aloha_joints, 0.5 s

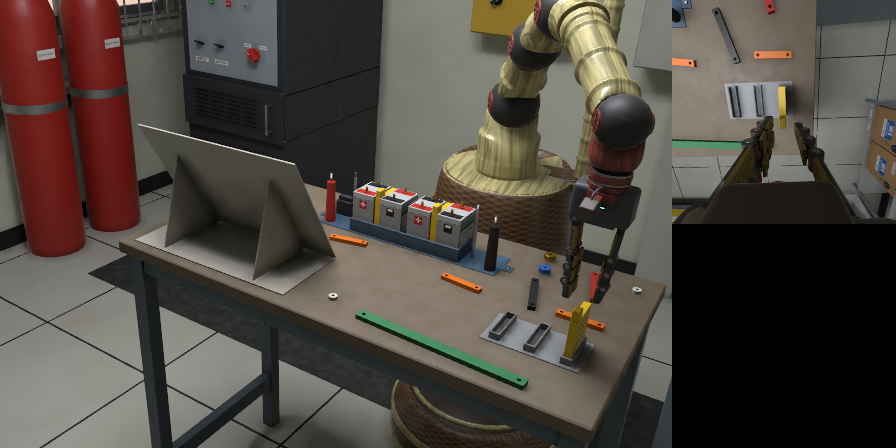R joints -25 39 13 56 -2 71 -148, 731 317 152, 0 -2 -100, 10 99 -2, 33. Torso joints 186. Base. Camera 1799 414 713, -80 -42 -42, -47 88 2
[-0.444, 0.687, 0.229, 0.977, -0.029, 1.238, -2.587, 0.25, 0.186, 0.000, 0.000, 0.000]

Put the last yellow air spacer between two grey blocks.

[-0.443, 0.682, 0.241, 0.990, -0.025, 1.210, -2.585, 0.25, 0.186, 0.000, 0.000, 0.000]
